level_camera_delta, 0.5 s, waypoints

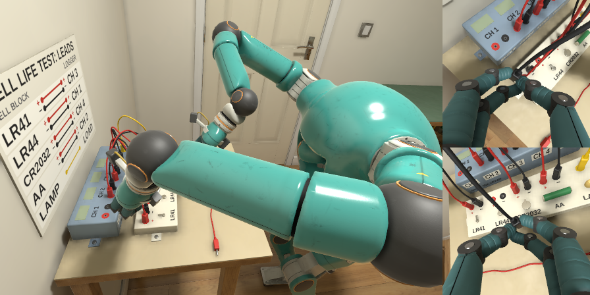R -63 424 545, -61 77 -18, 1 24 97, 0, tips 0 -8 145, 12 12 147, -12 -2 142. L -152 401 371, -33 85 42, 61 -15 78, 0, tips 0 8 144, 12 -12 147, -12 2 143. Base. Camera 526, 5 55 83, 100 -8 0

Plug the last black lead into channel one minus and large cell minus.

R494501481496509502500t500510496i500480491m500497499 L456511504520492505500t500485492i500522489m500508496 B500500500
